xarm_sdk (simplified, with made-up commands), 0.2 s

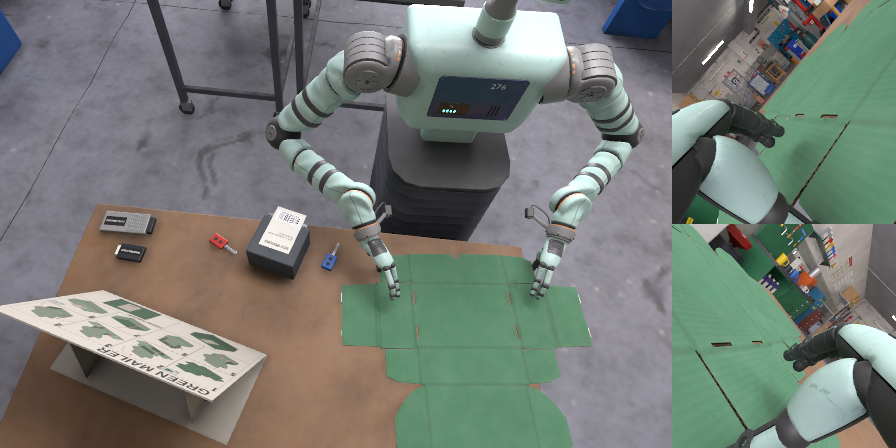R 404 -164 31, 39 17 -91, 82 38 42, 81, tips 20 -8 104, 18 89 104, 3 90 105. L 380 205 18, 41 -15 -90, -85 31 -43, 81, tips 13 15 101, 18 -89 104, 3 -90 105. Base. Camera 849 -314 1023, -52 2 -86, -3 100 4
right.set_servo_cartesian([404.0, -164.0, 31.1, 154.9, 0.3, 114.6])
right.set_gripper_position(850)
right.move_thumb(19.9, -8.4, 104.1)
right.move_index(17.8, 89.1, 104.2)
right.move_middle(3.4, 89.7, 105.3)
left.set_servo_cartesian([379.5, 205.0, 17.8, -154.5, 0.0, -109.7])
left.set_gripper_position(850)
left.move_thumb(13.0, 15.4, 101.4)
left.move_index(17.8, -89.1, 104.2)
left.move_middle(3.4, -89.6, 105.2)
base.move(0.0, 0.0, 0.0)

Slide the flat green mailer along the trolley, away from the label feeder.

right.set_servo_cartesian([405.3, -170.1, 46.2, 154.0, 0.0, 113.4])
right.move_thumb(27.1, -11.2, 102.8)
right.move_index(17.8, 89.0, 104.3)
right.move_middle(3.4, 89.6, 105.3)
left.set_servo_cartesian([380.0, 211.0, 42.2, -154.1, -0.2, -108.6])
left.move_thumb(17.5, 12.1, 103.0)
